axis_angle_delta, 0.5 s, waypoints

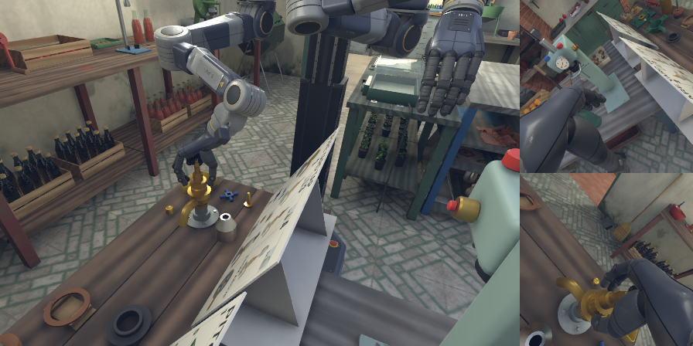R 544 -139 125, 1 1 -100, 31 -95 0, 45, tips 15 17 124, 24 77 125, 7 77 125, -10 40 66, -21 39 60. L 422 293 374, 0 0 -100, -100 0 0, 96, tips 15 12 123, 21 -106 124, 4 -106 125, -13 -107 122, -28 -104 102. Base. Camera 1022 224 546, -76 -32 -56, -41 91 4

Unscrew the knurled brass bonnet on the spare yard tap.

right position: -0.1 0.1 0.0; rotation: 0.00 0.02 -1.00 30.9; gripper: 4.6; thumb: 0.0 0.0 0.0; index: 0.0 0.0 0.0; middle: 0.0 0.0 0.0; little: -0.1 0.0 -0.1
left position: 0.0 0.0 0.0
base: -0.1 0.0 0.0
